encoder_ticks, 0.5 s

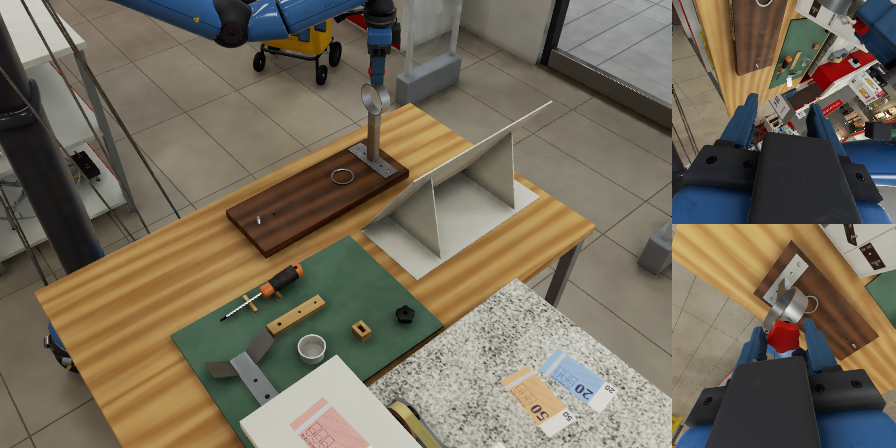R joints 7 50 58 1 -108 13, 691 -290 294, 0 1 -100, -35 -94 -1, 48. L joints -19 45 61 52 -100 46, 585 -146 340, -26 -73 -63, 35 -68 65, 62. Torso joints 844. Base. Camera 195 -1421 1073, 23 66 -72, 94 -34 -1
2130,2620,2704,2057,817,2200,48,1828,2558,2748,2644,905,2576,62,844,0,0,2048

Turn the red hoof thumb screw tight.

2127,2624,2696,2049,817,1454,48,1828,2558,2748,2644,905,2576,62,844,0,0,2048
